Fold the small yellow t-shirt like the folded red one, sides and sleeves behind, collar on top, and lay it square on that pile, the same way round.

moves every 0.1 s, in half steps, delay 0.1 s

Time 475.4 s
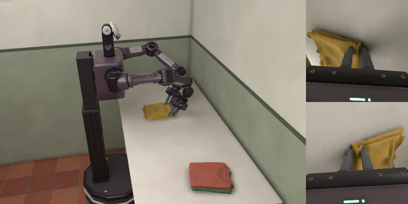C530 R525771677449586505415450482019e511674628 L518771714453586478586550511019e489673756

hold
hold
L496500501
R496498499500500500496 L496500501500500500495
hold
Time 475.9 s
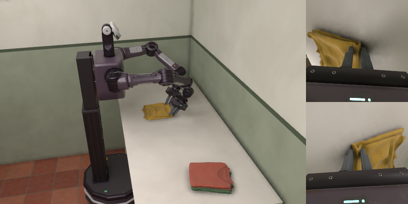C530 R525772677449586505415450482016e511674628 L518771714453586478586550511016e489673756

hold
hold
R496500499500500500494 L498500499500500500494
R496500499500500500494 L498498499500500500494
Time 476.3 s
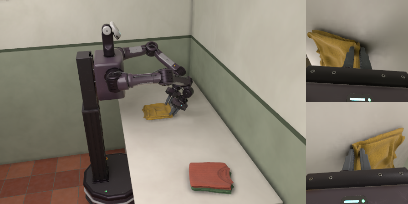C530 R524771677448586505415450482008e511674628 L518771714453585478586550511008e489673756

R498500499
hold
hold
hold
hold
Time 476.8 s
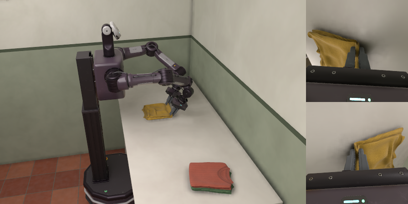C530 R524771677448585505415450482007e511674628 L518771714453585478586550511008e489673756

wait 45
R496500499
R496496499 L496496501
R498492499 L496492501
R498488499 L498488499
R496484499 L496482499
